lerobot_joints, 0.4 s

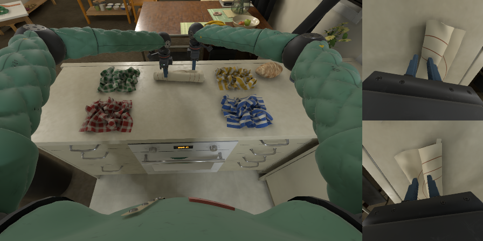R joints 82 21 -97 66 -93 78 -41, 962 -83 997, 0 0 -100, -100 7 0, 24. L joints 86 24 -106 74 91 -72 -44, 921 95 971, 0 0 -100, 100 -7 0, 24. Torso joints 831. Base. Head 0 55. Camera 134 0 1582, 57 0 -82, 0 -100 0
{"right_j1.pos": 82.4, "right_j2.pos": 21.2, "right_j3.pos": -96.5, "right_j4.pos": 65.8, "right_j5.pos": -93.1, "right_j6.pos": 78.4, "right_j7.pos": -40.9, "right_grip.pos": 22, "left_j1.pos": 86.1, "left_j2.pos": 24.3, "left_j3.pos": -106.0, "left_j4.pos": 73.6, "left_j5.pos": 91.1, "left_j6.pos": -72.0, "left_j7.pos": -44.2, "left_grip.pos": 22, "t1.pos": 831.2, "forward.pos": 0.0, "left.pos": 0.0, "turn_left.pos": 0.0, "pan.pos": -0.1, "tilt.pos": 54.9}

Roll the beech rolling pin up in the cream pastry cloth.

{"right_j1.pos": 82.5, "right_j2.pos": 21.2, "right_j3.pos": -96.5, "right_j4.pos": 65.8, "right_j5.pos": -93.1, "right_j6.pos": 78.4, "right_j7.pos": -40.9, "right_grip.pos": 22, "left_j1.pos": 85.4, "left_j2.pos": 22.7, "left_j3.pos": -105.2, "left_j4.pos": 69.5, "left_j5.pos": 91.6, "left_j6.pos": -72.4, "left_j7.pos": -46.7, "left_grip.pos": 22, "t1.pos": 830.9, "forward.pos": 0.0, "left.pos": 0.0, "turn_left.pos": 0.0, "pan.pos": -0.1, "tilt.pos": 54.9}
